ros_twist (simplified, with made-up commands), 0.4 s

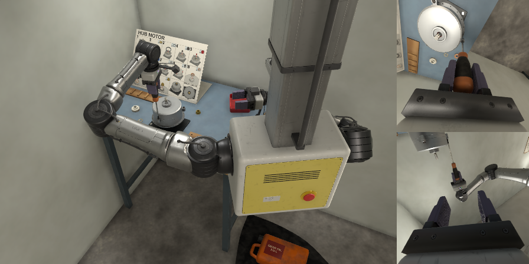R 452 63 1008, -3 100 0, -100 -3 0, 56. L 497 402 1068, 0 0 -100, -96 30 0, 29. Base. Camera -668 272 1922, 72 -3 -69, -8 -100 -4

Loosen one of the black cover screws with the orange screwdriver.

right_twist: {linear: {x: 0.000, y: 0.000, z: 0.000}, angular: {x: 0.00, y: 0.00, z: 0.00}}
right_gripper: {position: 0.056}
left_twist: {linear: {x: 0.008, y: -0.001, z: -0.002}, angular: {x: -0.01, y: 0.01, z: 2.08}}
left_gripper: {position: 0.023}
cmd_vel: {linear: {x: 0.000, y: 0.000}, angular: {z: 0.000}}
